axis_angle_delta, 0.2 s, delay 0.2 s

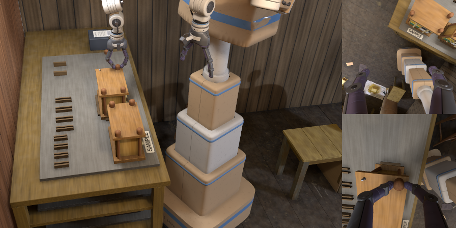R 349 -317 169, 1 -1 -100, -90 43 -1, 20, tips 0 -19 146, 0 18 147. L 360 196 418, 0 0 -100, 0 -100 0, 126, tips 0 75 146, 0 -74 147. Base. Camera 1336 1091 1205, -55 -57 -61, -74 67 4

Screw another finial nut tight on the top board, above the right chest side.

right position: 0.0 0.0 0.0; rotation: 0.01 -0.01 -1.00 53.7; gripper: 0.5; thumb: 0.0 0.6 -0.2; index: 0.0 -0.7 -0.2
left position: 0.0 0.0 0.0
base: 0.0 0.0 0.0
